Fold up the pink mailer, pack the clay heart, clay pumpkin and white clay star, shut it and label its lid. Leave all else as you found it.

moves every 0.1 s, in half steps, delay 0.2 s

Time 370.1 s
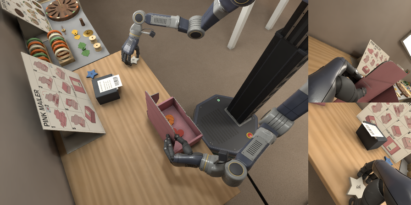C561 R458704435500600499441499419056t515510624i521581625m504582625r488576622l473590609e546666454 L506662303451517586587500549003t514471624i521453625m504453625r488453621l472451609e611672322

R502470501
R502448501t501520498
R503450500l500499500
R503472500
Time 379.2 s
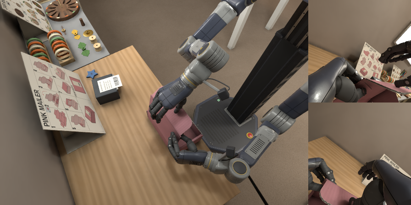C561 R506644318482598489417479449063t515510625i521588625m504588625r488588622l473589609e532649398 L510662306450517585586514549002t513471624i520455624m504455624r487453621l472451609e614674325

R524550515494500511500t500489499 L518508507488498518500
R525548513493498512500t500492499 L521508509485498521500
R523542513494498513500 L525510510484498526500
R521536512494500511500t500499500e524530537 L527512512484500526500
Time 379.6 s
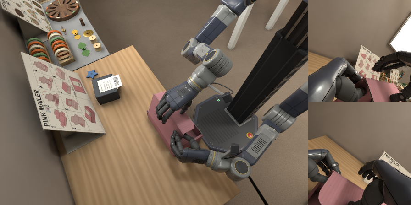C561 R510654321476596485418471450072t515501624i521588625m504588625r488588622l473589609e537658404 L513663307447518583584528547001t513471624i520454624m504454624r487453621l472451609e617675328

R520530511494500511500t499501501 L524512512485500524500
R512520507t500503501 L516508508488500518500t497468487m502516488
R505510504497500503500t500504501 L510504503
Rt500506501
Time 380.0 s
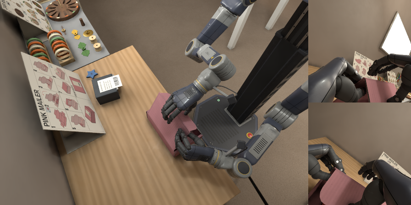C561 R515661324469593481421463451075t515499624i521588625m504588625r488588622l473589609e543665412 L517665310444517581577547543001t513471624i520454624m504454624r487453621l472451609e621676331

Rt500507501
R498502499t500507500
Rt501508500
R500508503t501508500 L507504504496500505500
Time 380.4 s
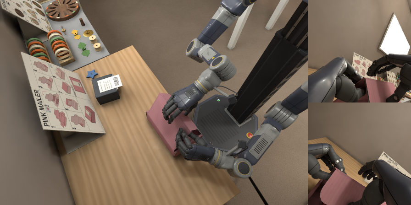C561 R515661324469593480421463451073t514501624i521588625m504588625r488588622l473589609e544666413 L518665310444517581576550542001t513470624i520454624m504454624r487453621l472451609e621676332

R506518508500496503500 L515508507490500512500
R511524509t501507500 L520512511486502514500
R511524509t500507500 L520514514485504516500
R508524506 L520516514485508516500
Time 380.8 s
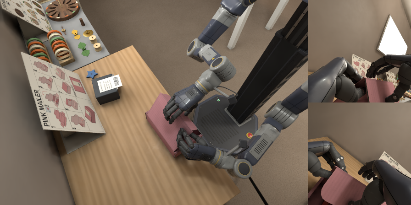C561 R516664325469593480422463450069t515504624i521588625m504588625r488588622l473589609e545667415 L519666311443518580573556540001t513470624i520453624m504454624r487453621l472451609e622677332

R506526505t500507501 L520518514483510512500
R506526505 L518518512484510510500
R506526505 L517518514484508510500
R503526505t501508500 L515520513484508510500
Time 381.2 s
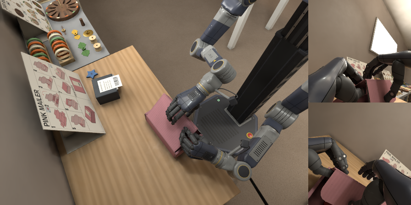C561 R519670326469593480422463450069t515504624i521588625m504588625r488588622l473589609e550670418 L523669313445522580568568528002t512470624i520454624m504453624r487453621l472451609e622677332

R503522505 L515520513487508510500
R503520503t501509500 L514520511489506507500
R503520503 L512520510489506507500
R503518503 L511520509491506505500
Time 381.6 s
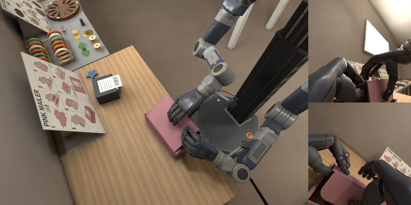C561 R520675327468593480422463450069t515505624i521588625m504588625r488588622l473589609e554672422 L525673315446526580562576517002t512471624i520454624m504453624r487453621l472451609e621676331

R505516504 L511520509493504502500t500467487i500507497r501503499
R514508511501500498500t501508500 L508518506497504500500
R529496521501500496500 L506512505
R535496524503500497500 Li499504498l501501499
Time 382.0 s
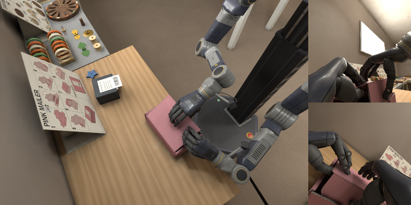C561 R522679328469593480422463450067t515506624i521588625m504588625r488588622l473589609e557674424 L527676316446529579559580511002t511471624i521456624m504453624r487451621l472451609e621676331

R530502520t499496500
R521504512501500498500t499493500e508504509 Lt503467487r501505498
hold
Ll499500500
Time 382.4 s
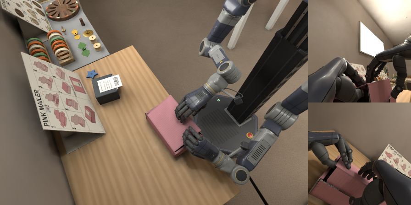C561 R529679333470594481421465449063t515511624i521588625m504588625r488588622l473589609e562676426 L527677317446529579558581511002t510472624i521457623m504453624r487451622l473451609e621676331

hold
L502498501500500500500
Rm501499500
Lt504466487m502517489r502506497
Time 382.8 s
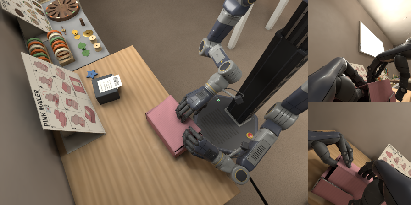C561 R529679333471594482421466449068t515506624i521589625m504589625r488588622l473589609e562676427 L527677317446529579558581510002t510472624i521457623m504453624r487451622l472451609e621676331

Ri501499500
hold
Rm500499501 L502498501500500500500t505466487r501504498
Ri500499500
Ll501501500
hold
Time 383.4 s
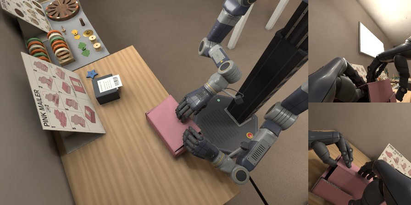C561 R529679333471594482421466449068t515506624i521588625m504588625r488588622l473589609e562676427 L527677317446528579557581511002t511472624i521457623m504453624r488452621l472451609e621676331

Rm500499500 Lt503477493i500502499m501511493r500502499
Lt501494499i500501500m500503499r500501500l499500500
Lt500501500i500499501m500499500r500499500l499498500
Lt500502500i500497501m499497500r500497500l498496501
Ri499499500 Lt500503499i500497501m500496500r500496500l499495500
Lt500503499i500493501m500493500r500497499l500493500
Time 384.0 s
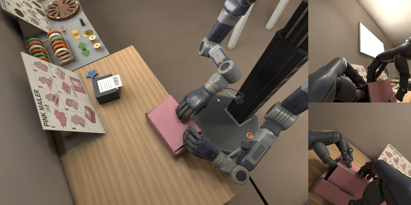C561 R529679333471594482421465449068t515506624i521588625m504588626r488588622l473589609e562676427 L528677316445528579557581511004t511474625i521456623m504453624r488451621l472451609e621676331

Rm500499499 Lt503506499i500483502m500484501r500487500l500482500
Lt504503499i500482501m500485501r500489500l500486500
Ri500499500 Lt505500500r500491501l501492500
Lt505497500i500494500r500494501l501497500
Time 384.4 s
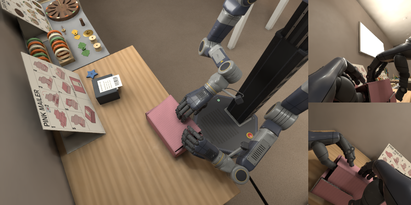C561 R529679333471594482421465449068t515506624i521588625m504588625r488588622l473589609e562676427 L528677317446528579558581511025t511482624i521444625m504440624r488442621l471437610e621676331

Rm499499500 L504500498t505496500
L510504488501502496500t504494500i500499500
L517506476
Ri501499500m500499501 L524504471t501495500
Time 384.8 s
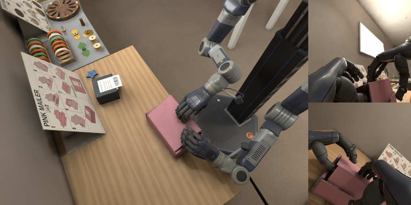C561 R529679333471594482421466449067t515506624i521588625m504588625r488588622l473589609e562676427 L528677316446528579558581511033t515482624i521435625m504434625r488434622l472432609e621676331

L525500469498500499500t500496500
L525496466t499498500
L529494462t498499500
L533490457t498497500
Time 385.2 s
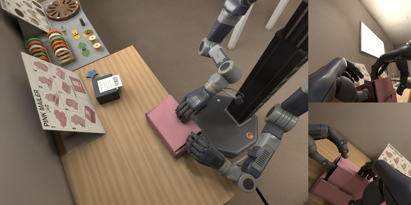C561 R529679333471594482421465449067t515506624i521588625m504588625r488588622l473589609e562676427 L533678309447529579560580510027t518476624i521434625m504434625r488433622l472431610e620676329

R502504501 L536484450
R503512503501498498500m501499500 L541476441
R505518504503496497500i499500500 L540476445
R506520505501496496500 L525484469
